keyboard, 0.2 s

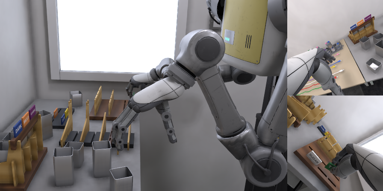R -34 474 1414, -28 91 29, -96 -26 -10, 1, tips 17 42 134, 26 59 136, 7 59 135, -11 47 60. L 16 299 598, 0 100 0, 97 0 23, 104, tips 9 10 133, 25 -112 135, 6 -113 135, -11 -113 131. Base. Camera 560, 1 31 95, 100 -4 0

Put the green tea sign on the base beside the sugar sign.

R> f6 w1 x1
